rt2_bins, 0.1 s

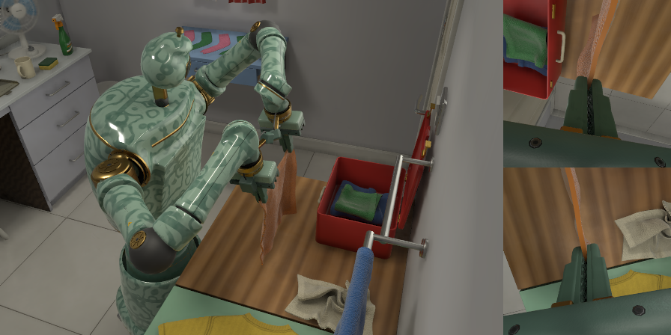R 466 -159 282, 12 25 -96, 99 -3 12, 3. L 475 42 298, 13 22 -97, -99 6 -12, 3. Base. Camera 752 -948 1026, -29 74 -61, 94 34 -4

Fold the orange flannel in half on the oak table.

0 130 128 126 128 127 128 254 130 128 126 128 127 128 254 128 128 128
